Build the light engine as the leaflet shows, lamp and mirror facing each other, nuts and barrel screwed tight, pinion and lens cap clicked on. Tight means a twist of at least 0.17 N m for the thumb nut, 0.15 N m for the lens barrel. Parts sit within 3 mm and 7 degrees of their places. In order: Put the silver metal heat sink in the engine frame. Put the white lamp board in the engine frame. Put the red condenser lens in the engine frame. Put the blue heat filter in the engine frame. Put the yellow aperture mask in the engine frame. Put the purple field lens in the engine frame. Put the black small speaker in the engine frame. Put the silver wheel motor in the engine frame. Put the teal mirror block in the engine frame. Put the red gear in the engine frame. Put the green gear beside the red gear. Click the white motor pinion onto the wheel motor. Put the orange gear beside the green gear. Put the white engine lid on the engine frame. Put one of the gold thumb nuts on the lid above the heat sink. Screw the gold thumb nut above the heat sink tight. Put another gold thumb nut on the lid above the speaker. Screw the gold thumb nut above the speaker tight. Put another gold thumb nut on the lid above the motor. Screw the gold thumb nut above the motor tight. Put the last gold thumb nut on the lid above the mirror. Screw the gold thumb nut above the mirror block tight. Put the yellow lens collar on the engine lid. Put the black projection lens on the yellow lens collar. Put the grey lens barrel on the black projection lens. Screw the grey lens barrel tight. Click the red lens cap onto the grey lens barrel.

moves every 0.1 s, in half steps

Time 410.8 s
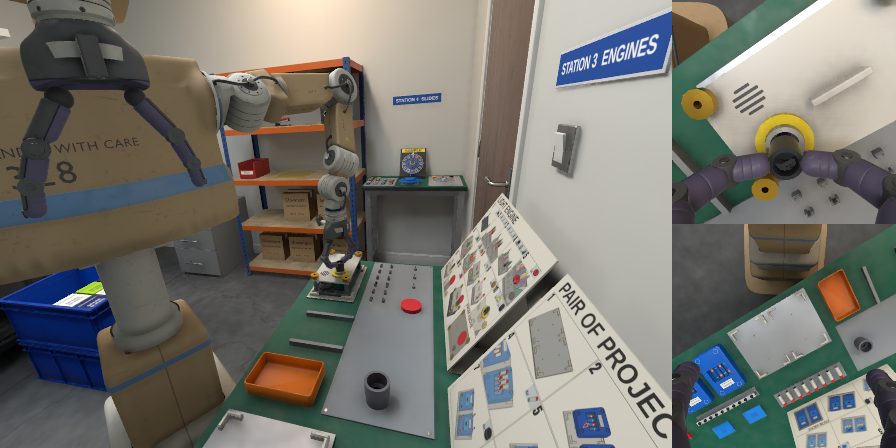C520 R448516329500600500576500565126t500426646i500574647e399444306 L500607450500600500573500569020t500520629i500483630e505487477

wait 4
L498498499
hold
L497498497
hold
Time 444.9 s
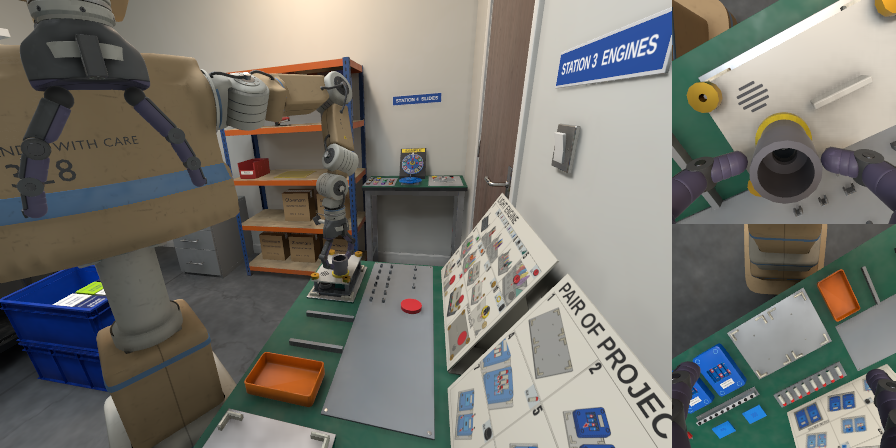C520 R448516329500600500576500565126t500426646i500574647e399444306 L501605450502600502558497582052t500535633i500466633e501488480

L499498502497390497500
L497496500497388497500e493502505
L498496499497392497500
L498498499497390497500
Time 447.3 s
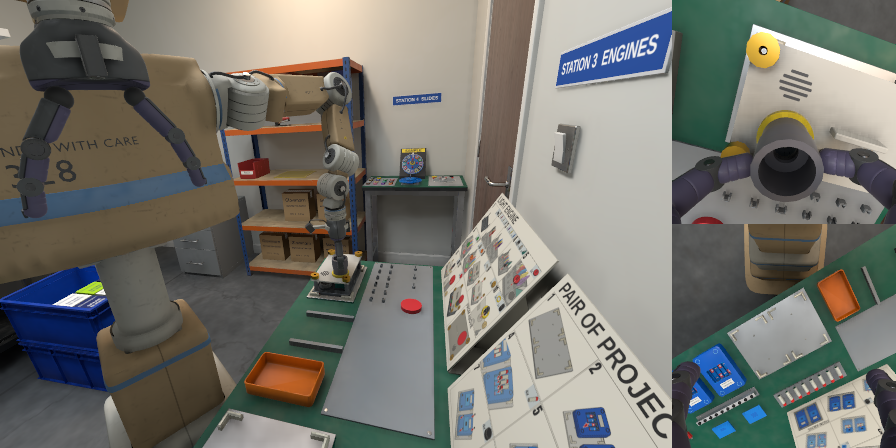C520 R448516329500600500576500565126t500426646i500574647e399444306 L501605450502600502504498600041t500531631i500473630e501489480

L497496500502614501500
L497496500502612501500
L497496500504612501500e504500498
L497496500504606501500
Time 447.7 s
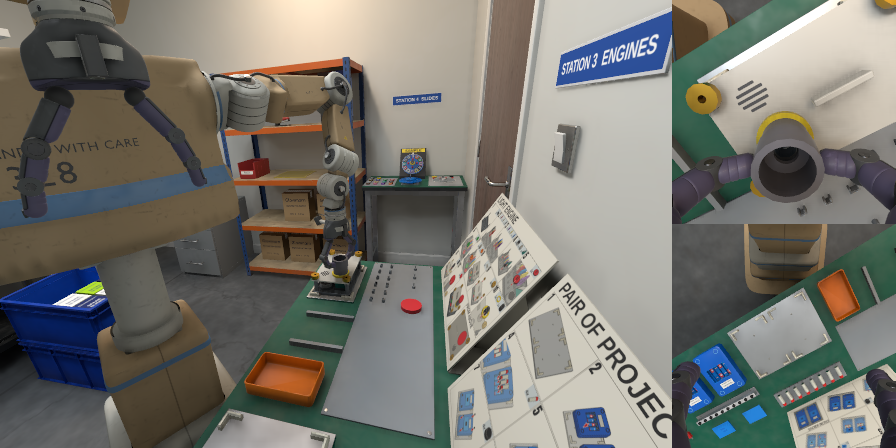C520 R448515329500600500576500565126t500426646i500574647e399444306 L501606450502600502575497566041t500531631i500474630e502488480

L497496500502568501500
L497496500500528500500
hold
hold
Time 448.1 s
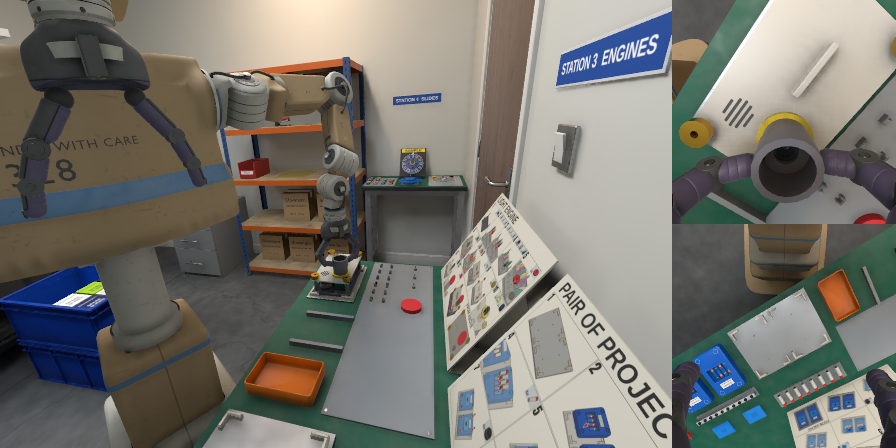C520 R448516329500600500576500565126t500426646i500574647e399444306 L501606450501600502592498540041t500531631i500474630e502488480

L498496499500528500500
L498496499502554501500
L498496499503544500500
hold
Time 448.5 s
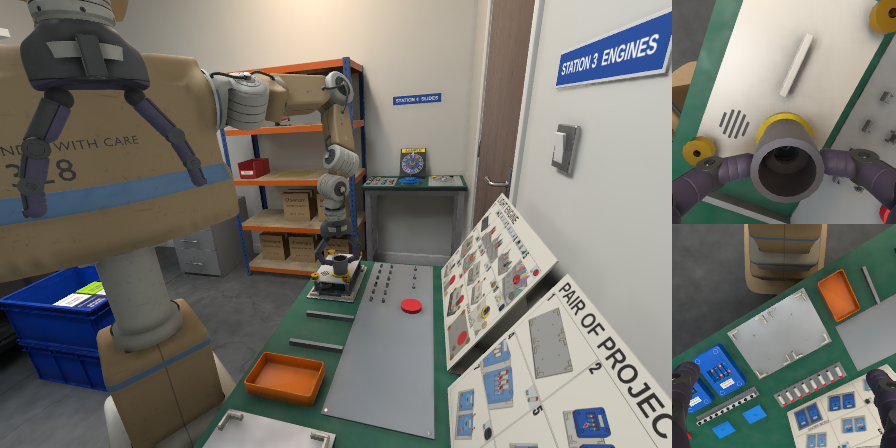C520 R448515329500600500576500565126t500426646i500574647e399444306 L501606450501600502599498516041t500531630i500474630e503488479

hold
hold
L498494499500528500500
L498494499500550500500e493500505
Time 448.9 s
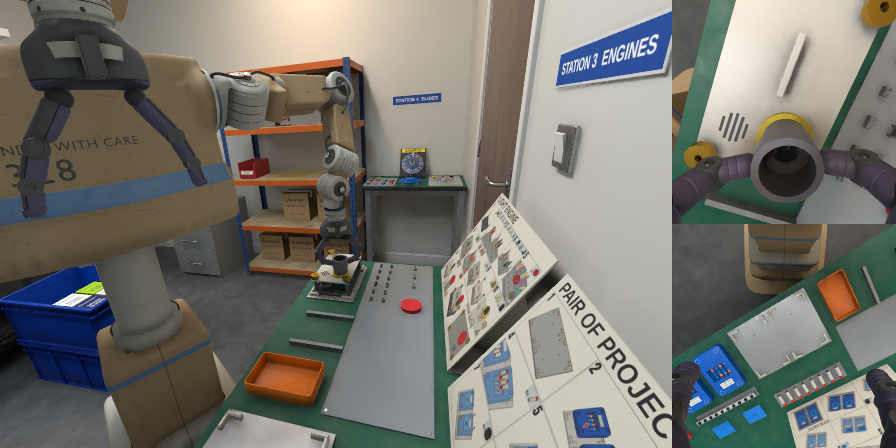C520 R448516329500600500576500565126t500426646i500574647e399444306 L501606450501600503600498507041t500531630i500474630e503488479

L498496499500540500500
hold
hold
hold
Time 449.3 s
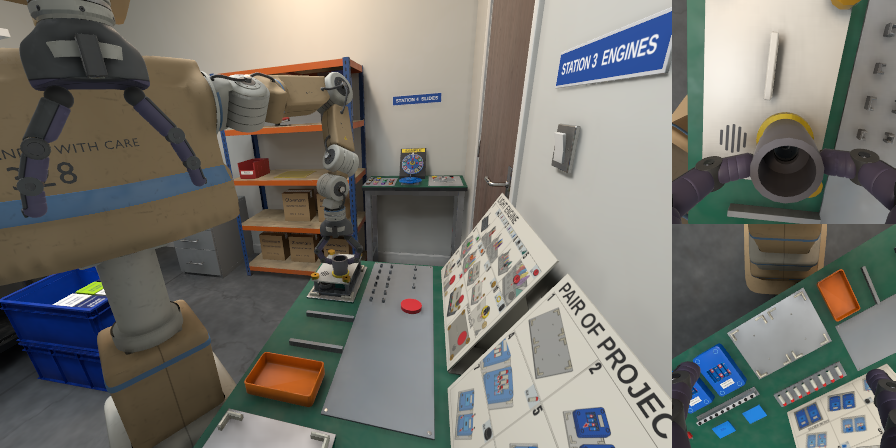C520 R448515329500600500576500565126t500426646i500574647e399445306 L500606450501600502599499489041t500531630i500474630e502488480

L498494499500518500500
L498494499500532500500
L498496499500526500500
hold
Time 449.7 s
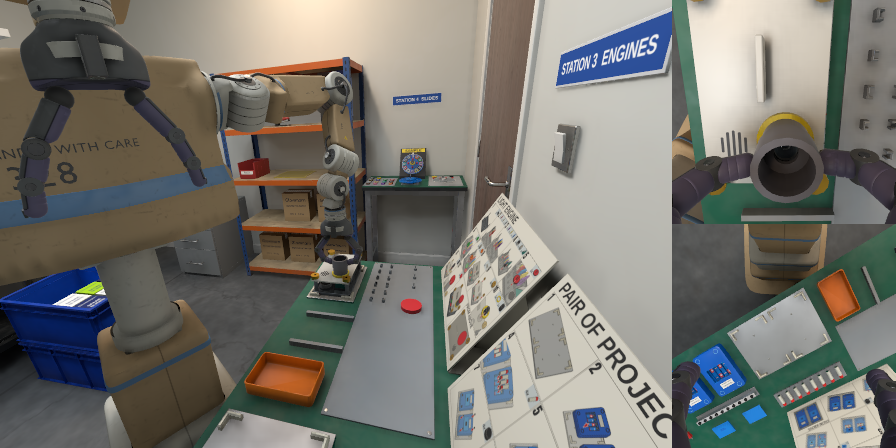C520 R448515329500600500576500565126t500426646i500574647e399445306 L500606450501600502597499476041t500531630i500473630e502488480

hold
Lt500495498i500508497
Lt500498499i500503499
Lt500501500i500499500
Lt500503500i500497500
Lt500505502i500496501
